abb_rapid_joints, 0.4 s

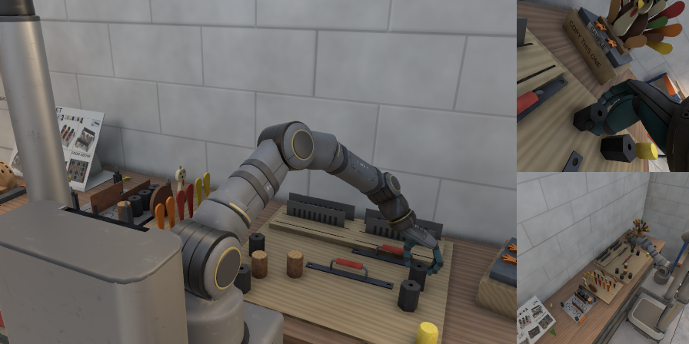R joints 9 56 -25 73 -22 42 85, 527 -312 69, 0 0 -100, -2 -100 0, 37, tips 13 14 105, 18 64 106, 4 63 105. Torso joints 584. Base. Camera -414 -312 657, 84 38 -38, 42 -91 1
MoveAbsJ [8.7,56.4,-24.6,72.7,-22.0,42.2,85.4], vmax, fine, tool0;
g_MoveTo 37.1;
Set_thumb [13.2,13.6,104.9];
Set_index [18.1,63.7,105.7];
Set_middle [3.6,63.0,105.5];
Set_torso [584.0];
Set_base [0.0,0.0,0.0];

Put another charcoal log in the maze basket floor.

MoveAbsJ [8.8,56.5,-24.6,72.7,-22.0,42.1,85.4], vmax, fine, tool0;
g_MoveTo 20.3;
Set_thumb [13.2,20.7,103.5];
Set_index [18.1,57.8,105.7];
Set_middle [3.5,60.3,104.7];
